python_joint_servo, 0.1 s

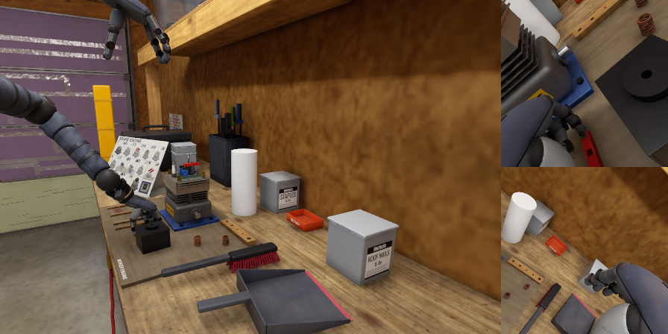R joints 126 8 -83 97 -90 97 -90, 435 73 573, 0 0 -100, 100 0 0, 96, tips 15 -12 123, 21 106 124, 4 106 125, -13 107 122, -28 104 102. L joints 62 63 -113 96 8 -30 93, 482 356 26, 0 0 -100, -100 0 0, 38, tips 15 -9 124, 15 -82 125, 6 -43 74, -10 -40 66, -21 -39 59. Torso joints 889. Base. Camera 290 -642 482, 52 82 -23, 85 -53 1
right.servo_j([2.202, 0.137, -1.452, 1.701, -1.570, 1.688, -1.578])
right.gripper.move(0.096)
right.move_thumb(0.015, -0.012, 0.123)
right.move_index(0.021, 0.106, 0.124)
right.move_middle(0.004, 0.106, 0.125)
right.move_ring(-0.013, 0.107, 0.122)
right.move_little(-0.028, 0.104, 0.102)
left.servo_j([1.081, 1.101, -1.967, 1.673, 0.146, -0.530, 1.616])
left.gripper.move(0.038)
left.move_thumb(0.015, -0.009, 0.124)
left.move_index(0.015, -0.082, 0.125)
left.move_middle(0.006, -0.043, 0.074)
left.move_ring(-0.010, -0.040, 0.066)
left.move_little(-0.021, -0.039, 0.059)
torso.move(0.889)
base.move(0.000, 0.000, 0.000)

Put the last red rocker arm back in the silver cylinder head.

right.servo_j([2.202, 0.136, -1.452, 1.700, -1.570, 1.688, -1.578])
left.servo_j([1.080, 1.100, -1.968, 1.671, 0.147, -0.529, 1.615])
left.gripper.move(0.022)
left.move_thumb(0.016, -0.021, 0.123)
left.move_index(0.016, -0.070, 0.124)
left.move_middle(0.006, -0.043, 0.071)
left.move_ring(-0.010, -0.040, 0.063)
left.move_little(-0.020, -0.039, 0.056)
